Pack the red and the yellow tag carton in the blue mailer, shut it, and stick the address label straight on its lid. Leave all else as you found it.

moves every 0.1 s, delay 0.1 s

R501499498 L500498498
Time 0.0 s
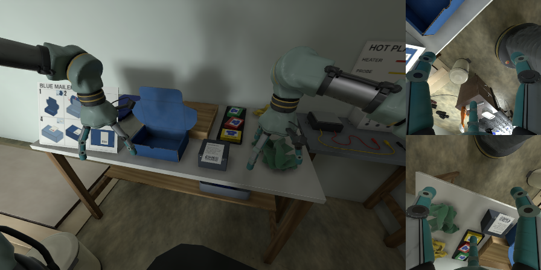C537 R548581341500600500407500537142t500418647i571541647m429541647e594532288 L428583352500600500593500463142t500582647i571459647m429459647e393498296 E522537

R501497498 L500497498
R501492498e498495501 L500492498e502494503
R500485499e498488502 L501485499e502487504
R500477499e498480502 L501476499e502478504
R500470499e498473502 L501469499e502473503
R501464498e497468501 L500464498e502469501
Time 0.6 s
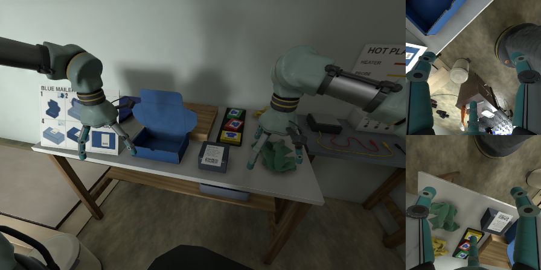C537 R548581341500600500407500537142t500418647i571541647m429541647e594532288 L428582352500600500593500463142t500582647i571459647m429459647e393499296 E522537

R501465498e498469501 L500464498e502469501
R501465498e498470501 L500465498e502469502
R500469498e498472502 L501468499e502471503
R500469499e498472501 L501469499e502472503
R500472499e498474502 L501472499e502473504
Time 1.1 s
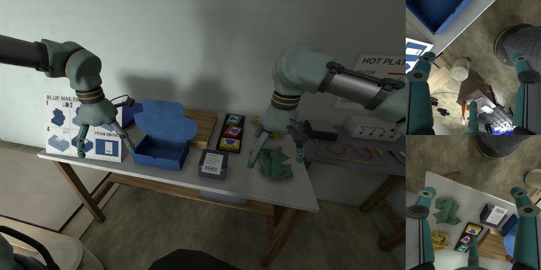C537 R548579341500600500407500537142t500418647i571541647m429541647e594532288 L428581352500600500593500463142t500582647i571459647m429459647e393498295 E522537

R501471499e498473501 L501471498e502472503
R501471498e498474501 L501471498e502472503
R501471498e499474501 L501471498e502473503
R501472498e498475502 L500471498e501474504
R500471498e498474502 L500470498e501473504
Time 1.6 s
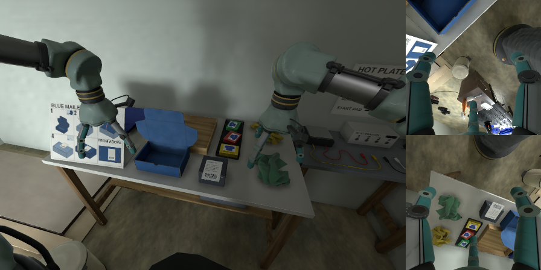C537 R548579340500600500407500537142t500418647i571541647m429541647e594531288 L428581352500600500593500463142t500582647i571459647m429459647e393498295 E522537

R500471498e498474502 L500471499e501472504
R500474498e499475502 L501474499e501473505
R501480498e499481502 L501480498e501478506
hold
hold
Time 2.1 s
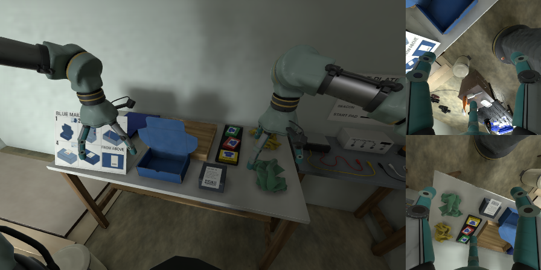C537 R548581340500600500407500537142t500418647i571541647m429541647e594532288 L428582352500600500593500463142t500582647i571459647m429459647e393498295 E522537

hold
hold
L500497499
hold
hold
B501500502
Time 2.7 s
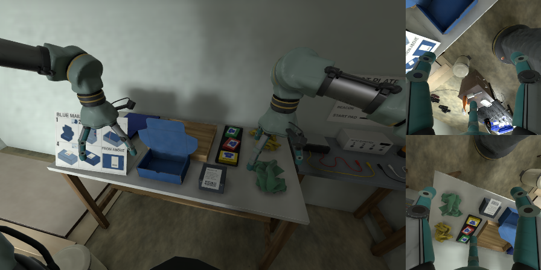C537 R548581340500600500407500537142t500418647i571541647m429541647e595532288 L428583352500600500593500463142t500582647i571459647m429459647e393498296 E522537

B504499509
R500498499 B508499520
B512498531
B516498541
B520497550
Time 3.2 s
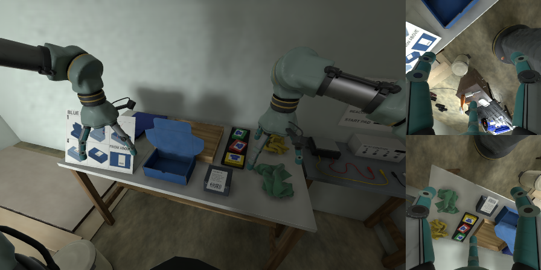C537 R548581341500600500407500537142t500418647i571541647m429541647e595532286 L428583352500600500593500463142t500582647i571459647m429459647e394498297 E522537

B524497559
B527497567
B529497574
B531497579
B533497583
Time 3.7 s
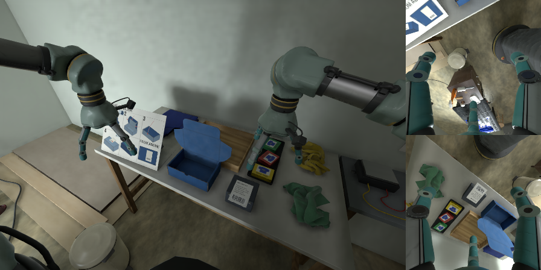C537 R548581341500600500407500537142t500418647i571541647m429541647e595532284 L428583352500600500593500463142t500582647i571459647m429459647e394498298 E522537

B534497586
B534496587
B534496587
B534497585
B533497581
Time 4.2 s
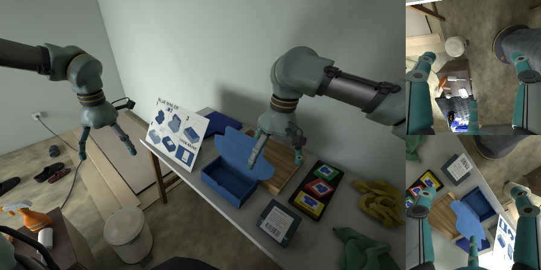C537 R548581340500600500407500537142t500418647i571541647m429541647e595532283 L428583352500600500593499463142t500582647i571459647m429459647e394498297 E522537

B531497576
B528497571
B525497564
B521497555
B518497546
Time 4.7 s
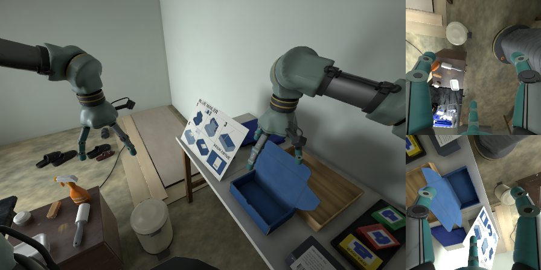C537 R548581340500600500407500537142t500418647i571541647m429541647e595531284 L428583352500600500593499463142t500582647i571459647m429459647e393498296 E522537

B514498536
B510498526
L501498498 B506499515
hold
hold
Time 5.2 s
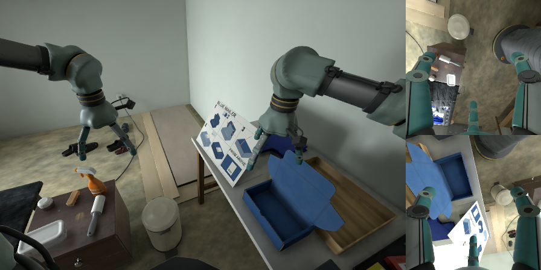C537 R548581340500600500407500537142t500418647i571541647m429541647e595531287 L428583352500600500593499463142t500582647i571459647m429459647e393498295 E522537

hold
E494501
E474505
E442512
E407520
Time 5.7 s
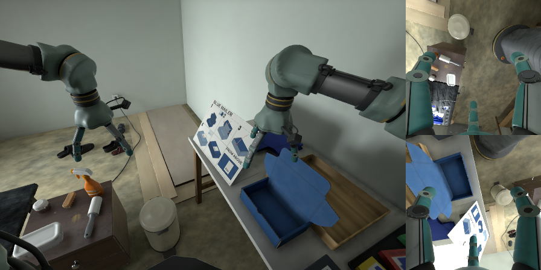C538 R543581343500600500406500533142t500418647i571541647m429541647e592531292 L422582349500600500594500467142t500582647i571459647m429459647e390498291 E519537

E377526
E358530
E353531
E362529
E385524
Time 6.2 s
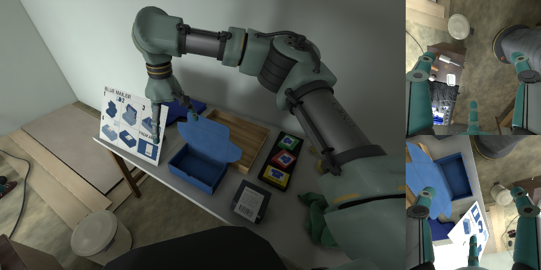C545 R465578348500600500405500470142t500418647i571541647m429541647e534528336 L365579281500600500595500530142t500582647i571459647m429459647e373495215 E482545

E420516
hold
hold
hold
hold
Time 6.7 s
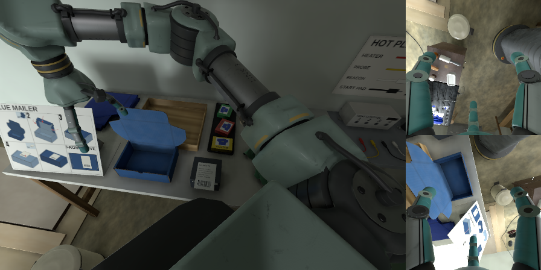C549 R427576330500600500420500439142t500418647i571541647m429541647e496527343 L355578233500600500580500560142t500582647i571459647m429459647e385493174 E463549

hold
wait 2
R521504510500505500500t500508500i493496500m507496500
R541509520500509500500t500512500i490494500m510494500
R559514530500513500500t500511500i490494500m510494500
R566516534500515500500t500509499i491495499m509495499
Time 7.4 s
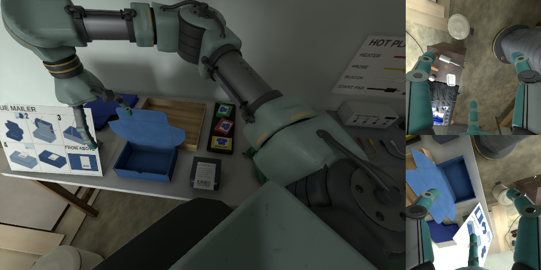C549 R433578334500600500417500444129t500427647i563536647m437536647e500527346 L355578233501600500579499561142t500582647i571459647m429459647e386493174 E462549

R567516535500515500500t500506500i491495500m509495500
R566516534500516500500t500505500i497498500m503498500
R565516533500515500500t500505500i496498500m504498500e564516516
R565516532499515500500t500499500i495497500m505497500e564517512
R566517533499515500500t500509501i480488499m520488499e565518508
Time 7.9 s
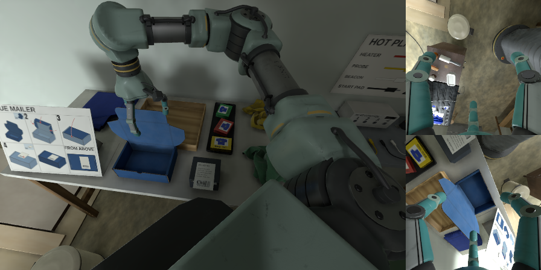C549 R458585347499600501407500462109t500437647i554531647m446531647e526531355 L355578233500600500579500561142t500582647i571459647m429459647e385493173 E462549

R567517534500516500500t500502500i499500500m501500500e564515503
R567517534500516499500t500512500i490494500m510494500e562517500
R567516534500515499500t500498499i509506500m491506500e561516496
R566515533500515499500
R566516533500515500500
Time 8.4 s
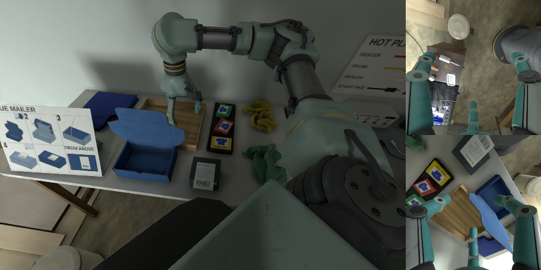C549 R484592360500600500402500483093t500443647i546527647m454527647e552538356 L355578233500600500579500561142t500582647i571459647m429459647e385493173 E462549

R565519533500515500500t500498500
R564520533500515500500
R562525532500515500500i501500500m499500500
R560532530500514500500
R553542527500513500500
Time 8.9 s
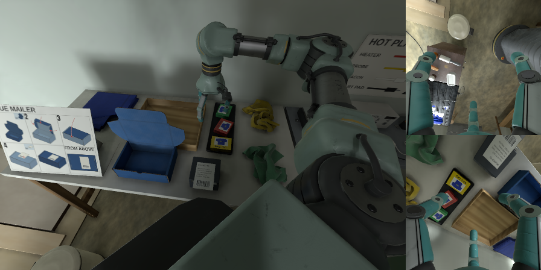C549 R509600374499600500400499503105t500439647i552530647m448530647e574544351 L355578233500600500579500561142t500582647i571459647m429459647e385493174 E462549

R546550523501511499500
R533559516501508499500
R523566510
R512571505501502500500
R506572502
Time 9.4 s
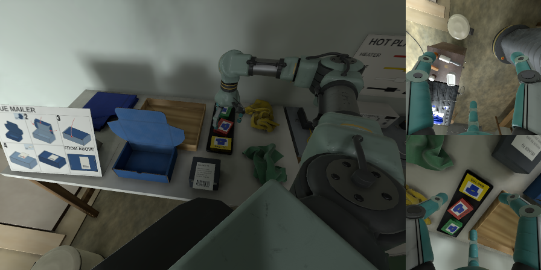C549 R524623381500600500401500516105t500439647i552530647m448530647e584552346 L355578233500600500579500561142t500582647i571459647m429459647e384493174 E462549

R502568500
R501560499
R501541499
R500522498
hold
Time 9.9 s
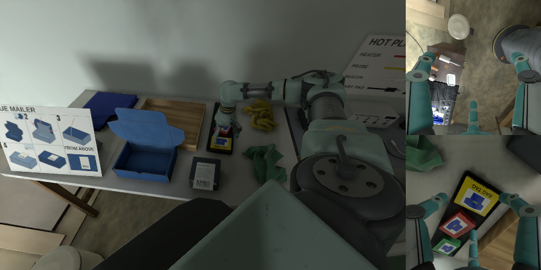C549 R525647382500600500401500516105t500439647i552530647m448530647e581563346 L355578233500600500579500561142t500582647i571459647m429459647e385493173 E462549

hold
hold
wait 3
R500497499
hold
hold
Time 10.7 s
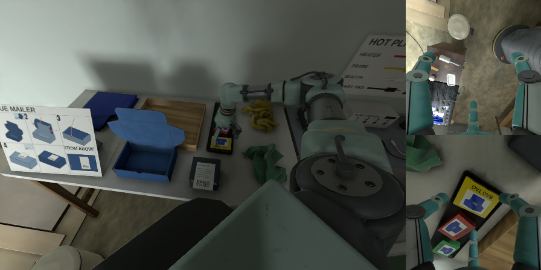C549 R525648382500600500401500516105t500439647i552530647m448530647e581564346 L355578233500600500579500561142t500582647i571459647m429459647e385493174 E462549

hold
hold
R501507497
R501516495
R501523494
R501525494
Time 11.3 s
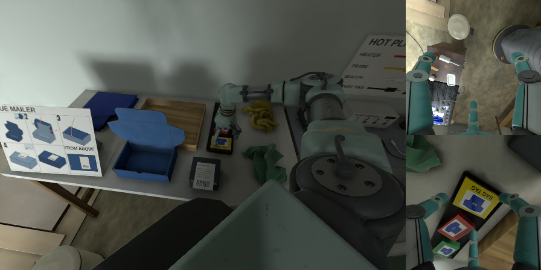C549 R525650381500600500401500516105t500439647i552530647m448530647e580564346 L355578233500600500579500561142t500582647i571459647m429459647e385493174 E462549

R501524497
R501522498
R501515499
hold
hold
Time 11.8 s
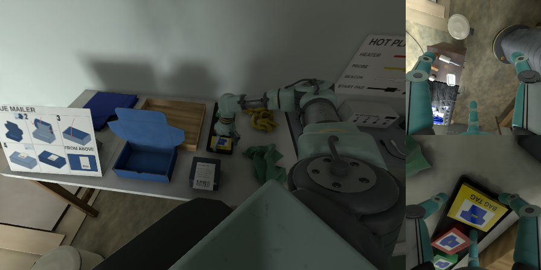C549 R525659380500600500401500516105t500439647i552530647m448530647e578569346 L355578233500600500579500561142t500582647i571459647m429459647e385493174 E462549

Rt500505500i497498500m503498500
Rt500513500i490494500m510494500
Rt500512500
Ri501501500m509495500
Rt500493500i499500500m500500499
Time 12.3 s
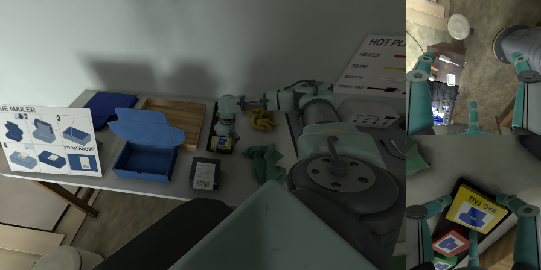C549 R525660380500600500401500516089t500449647i547527647m455526647e578569346 L355578233500600500579500561142t500582647i571459647m429459647e385493174 E462549

Rt500497500i494497500m504498500
Rt500506499i483490498m513493498
Rt500513498i480489497m517490497
Rt500511499i482491497
hold
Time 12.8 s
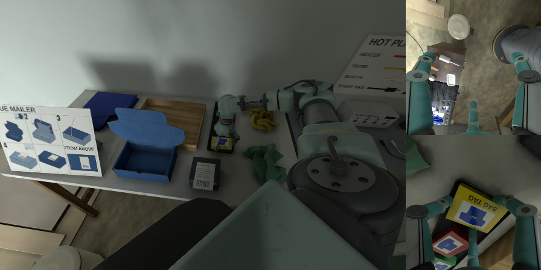C549 R525660380500600500401500516082t500450646i545524647m458522646e578569346 L355578233500600500579500561142t500582647i571459647m429459647e385493174 E462549

R500497499
R500493499m516494497
R500488499
R500481499
R500475499
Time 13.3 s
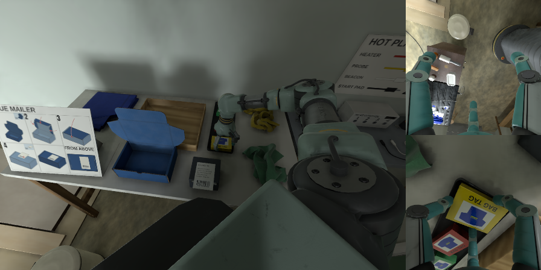C549 R525658380500600500401500516081t500451646i544523646m458522646e579569346 L355578233500600500579500561142t500582647i571459647m429459647e385493174 E462549

R500469499
R501468499
R501475499
hold
Ri483494497
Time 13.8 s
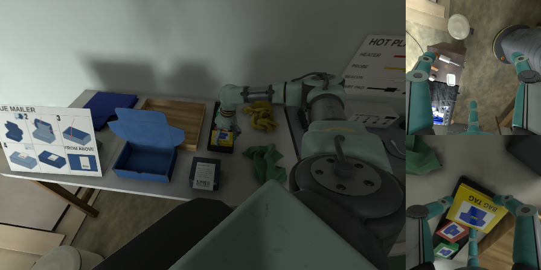C549 R525648380500600501401500516081t500451646i544523646m458522646e582564346 L355578233500600500579500561142t500582647i571459647m429459647e385493174 E462549

hold
hold
R500483498
R498468494
R489461480e504482501
R478466462
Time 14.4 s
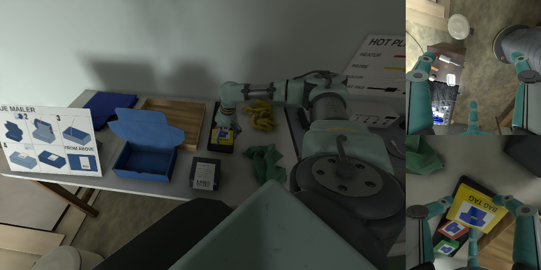C549 R525644380500600500401500516081t500451646i543524646m458522646e583562345 L355578233500600500579500561142t500582647i571459647m429459647e385493173 E462549

R469477446
R464487439499501500500i483494498m517494497
R460493437
R457497439
R451498445500500500500
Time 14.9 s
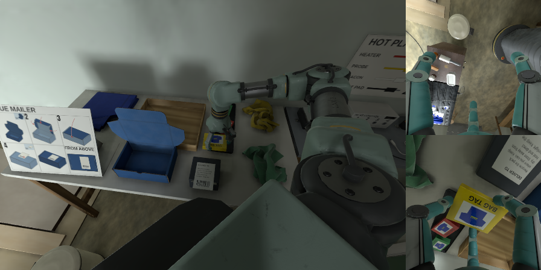C549 R513635361500600500401500517081t500451646i543524646m458523646e581559347 L355578233500600500579500561142t500582647i571459647m429459647e385493174 E462549

R445498452
R438498463
R433499474
R429500485
R427500495
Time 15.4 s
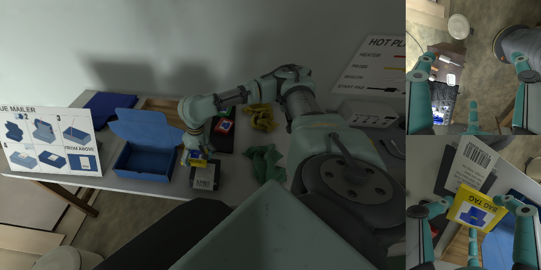C549 R491635344500600500401500517081t500451646i544524646m458523646e560562354 L355578233500600500579500561142t500582647i571459647m429459647e385493174 E462549

R426500502500501501500
R427500507
R427501510
R428500512
R432500512i482495497m517495497
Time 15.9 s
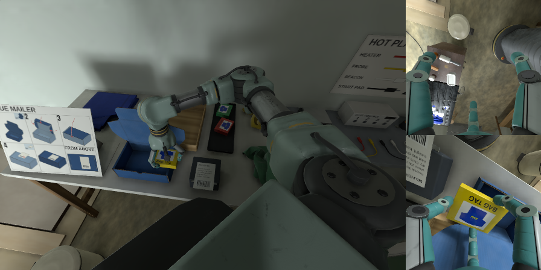C549 R462636344500600500402500518081t500451646i544524646m458523646e531564355 L355578233500600500579500561142t500582647i571459647m429459647e385493174 E462549

R439500511
R458500507
hold
hold
hold
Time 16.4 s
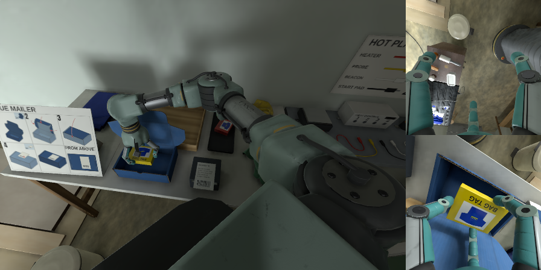C549 R440636348500600500402500518081t500451646i543525646m458523646e510565350 L355578233501600500579500561142t500582647i571459647m429459647e386493173 E462549

R502498500
hold
R501505503
R502516508
R503531512
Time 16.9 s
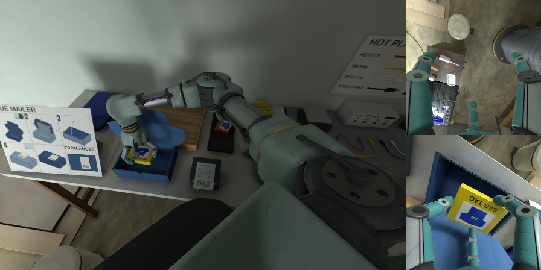C549 R440636348499600500402499518081t500451646i543525646m458523646e510565350 L355578233500600500579500561142t500582647i571459647m429459647e385493173 E462549

R504545514
R504549510
R504546506
R503536502t500506500i483494498m518496498
R502526500
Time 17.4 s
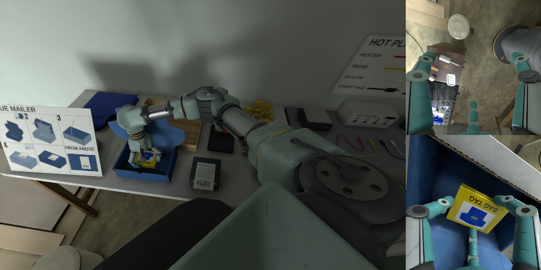C549 R440653353500600500402500518081t500451646i543525646m458523646e509576347 L355578233500600500579500561142t500582647i571459647m429459647e385493173 E462549

R501517499t500503499i491497499m509498499
Rt500500499i499500500m500499500
Rt500498500i501501500m499500500
Rt500497500i502501500m498501500
Rt500496500i503502500m497502500
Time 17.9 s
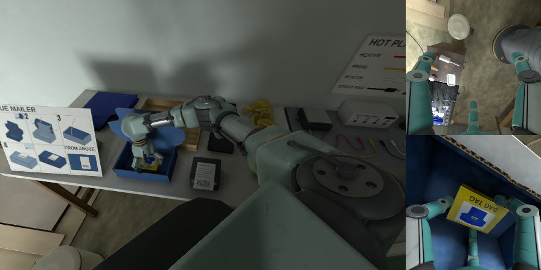C549 R440660353499600500402499518084t500450646i545525647m456524647e508580344 L355578233500600500579500561142t500582647i571459647m429459647e385493173 E462549

Rt500493500i506504500m493504500
R502498500m494504500
Ri503502500m496503500
Rm499502500
Ri499500500
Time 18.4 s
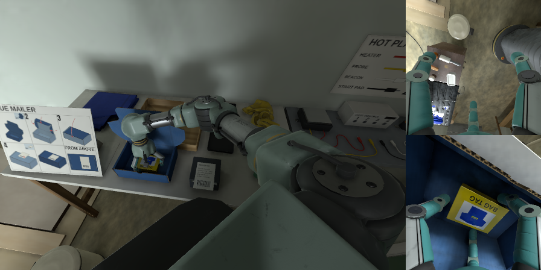C549 R441660353499600500402499518099t500443646i550529647m450528647e508580344 L355578233500600500579500561142t500582647i571459647m429459647e385493174 E462549

R501490500
R501475500
R501456497
R501442493
R510440488500498500500
R526450483500494500500
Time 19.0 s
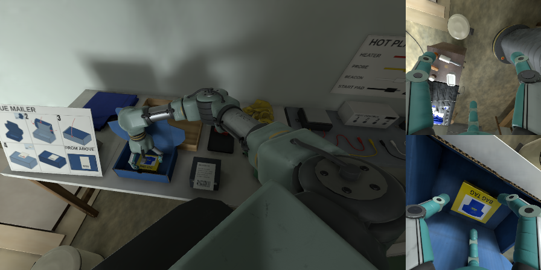C549 R440650352499600500402499518099t500443646i550529647m450529647e510574347 L355578233500600500579500561142t500582647i571459647m429459647e385493173 E462549

R546466481499489499500
R561480482499485499500
R569490485499483499500
R573495486499482500500
R574497487500481500500
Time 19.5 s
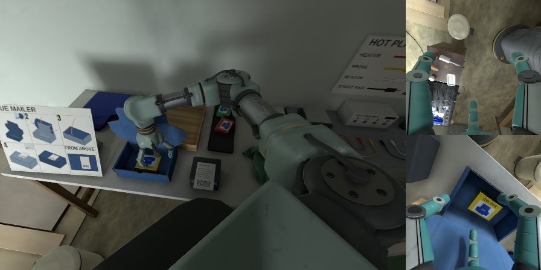C549 R456636346499600501400499504099t500443646i550529647m450529647e526565354 L355578233500600500579499561142t500582647i571459647m429459647e385493174 E462549

R574498489500481499500
R574497493500481499500
R574498499499480499500
R573498507499480499500
R571499516499479500500
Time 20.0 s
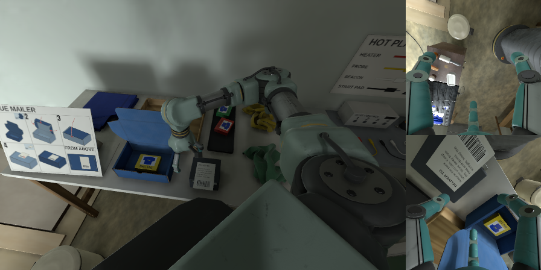C549 R485635342499600501403499478099t500443646i550529647m450529647e554564355 L355578233500600500579500561142t500582647i571459647m429459647e385493174 E462549

R566499527500480500500
R561500537500480500500
R554500547500480500500
R548501554500481499500
R541502560500481500500
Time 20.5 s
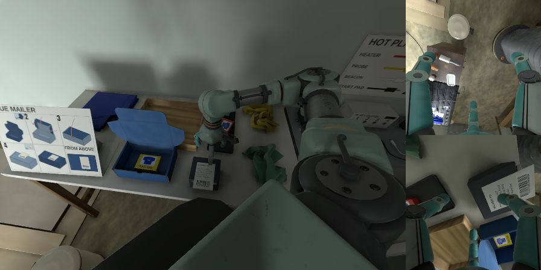C549 R510635353499600500412499452099t500443646i550529647m450529647e579561347 L355578233500600500579500561142t500582647i571459647m429459647e384493174 E462549

R536504563500481500500
R530506565501481500500
R525507567501481500500
R520508568501481500500
R515509570501481500500
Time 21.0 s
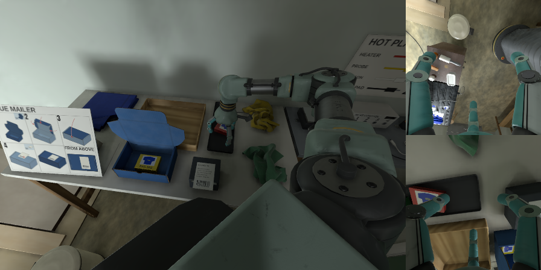C549 R524637378499600499428499431099t500443646i550529647m450529647e584561345 L355578233500600500579500561142t500582647i571459647m429459647e384493174 E462549

R511510569501481500500
R509512567501482500500
R507516558501484499500
R505526541502489499500
R502530522502493499500
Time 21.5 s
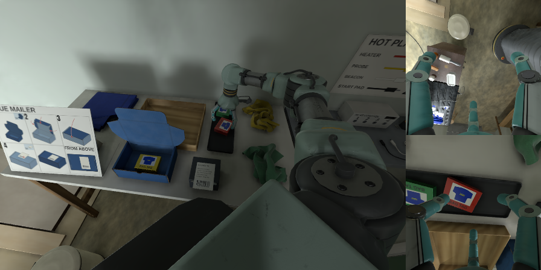C549 R530642405499600499447499415099t500443646i550529647m450529647e570566350 L355578233500600500579500561142t500582647i571459647m429459647e385493174 E462549

R501524508
hold
hold
hold
hold
